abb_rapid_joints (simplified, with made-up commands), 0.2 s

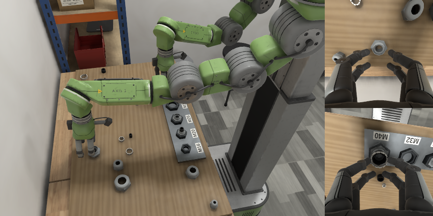R joints -17 -49 83 78 122 145 40, 367 -111 83, 1 0 -100, -15 99 0, 35, tips 18 -24 147, 18 27 147, -18 15 144, -18 -15 145. L joints -4 43 24 27 35 -108 -53, 695 154 63, 9 -1 -100, 4 100 0, 41, tips 18 28 147, 18 -28 147, -18 -28 146, -18 29 146. Torso joints 767. Base. Camera 547 740 832, -14 -68 -72, -98 19 1
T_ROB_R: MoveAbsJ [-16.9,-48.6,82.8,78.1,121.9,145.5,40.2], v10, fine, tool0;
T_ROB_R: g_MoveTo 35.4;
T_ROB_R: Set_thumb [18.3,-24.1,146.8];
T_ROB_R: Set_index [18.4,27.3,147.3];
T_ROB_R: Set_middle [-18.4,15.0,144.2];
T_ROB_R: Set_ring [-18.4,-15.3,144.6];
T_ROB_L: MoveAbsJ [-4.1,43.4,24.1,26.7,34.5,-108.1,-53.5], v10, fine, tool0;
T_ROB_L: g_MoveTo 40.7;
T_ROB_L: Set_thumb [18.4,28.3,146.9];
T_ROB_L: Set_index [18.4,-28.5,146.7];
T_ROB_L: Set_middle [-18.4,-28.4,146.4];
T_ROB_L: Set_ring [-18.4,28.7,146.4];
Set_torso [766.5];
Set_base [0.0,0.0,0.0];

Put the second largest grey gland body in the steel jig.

T_ROB_R: MoveAbsJ [-16.8,-47.8,80.7,78.8,122.9,144.1,41.2], v50, fine, tool0;
T_ROB_R: g_MoveTo 20.4;
T_ROB_R: Set_thumb [18.3,-17.0,144.9];
T_ROB_R: Set_index [18.4,15.5,144.7];
T_ROB_R: Set_middle [-18.4,14.7,144.4];
T_ROB_R: Set_ring [-18.4,-15.2,144.7];
T_ROB_L: MoveAbsJ [-4.0,44.1,22.6,26.4,33.8,-106.7,-54.2], v30, fine, tool0;
T_ROB_L: g_MoveTo 40.9;
T_ROB_L: Set_thumb [18.4,27.5,146.8];
T_ROB_L: Set_index [18.4,-29.0,146.7];
T_ROB_L: Set_middle [-18.4,-29.0,146.4];
T_ROB_L: Set_ring [-18.4,28.0,146.3];
Set_base [0.2,0.1,0.0];
